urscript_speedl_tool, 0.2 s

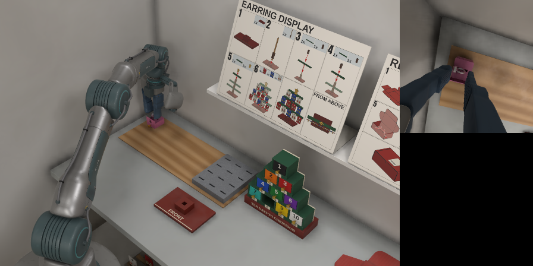R -162 1219 1649, -3 100 -3, 72 0 -69, 32. Base. Camera 1277, 0 62 78, 100 0 0

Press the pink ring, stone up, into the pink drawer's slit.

speedl(in_tool([0.013, -0.067, -0.005, -0.01, 0.11, 0.02]), a=5)
rq_move(165)
set_base([0.000, 0.000, 0.00])
